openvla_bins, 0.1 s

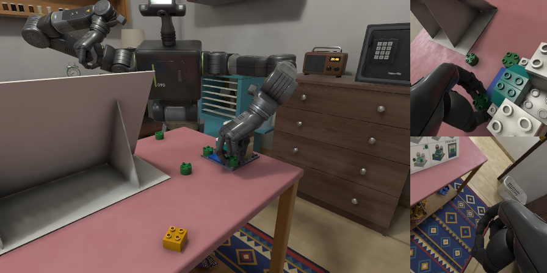R -410 -241 850, 0 93 36, -53 31 -79, 0, tips 18 41 104, 20 53 107, 6 45 61, -10 44 55, -22 43 50. L 74 60 642, -2 93 38, 96 -8 26, 23, tips 15 -26 124, 24 -64 126, 6 -64 125, -10 -42 56, -22 -42 51. Base. Camera 317, 0 -93 -36

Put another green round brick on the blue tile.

128 128 128 128 128 128 0 128 128 128 128 128 128 128 128 129 128 127 129 128 127 129 128 128 128 128 128 128 22 128 128 128 128 128 128 128 128 128 128 128 128 128 128 128 128 128 128
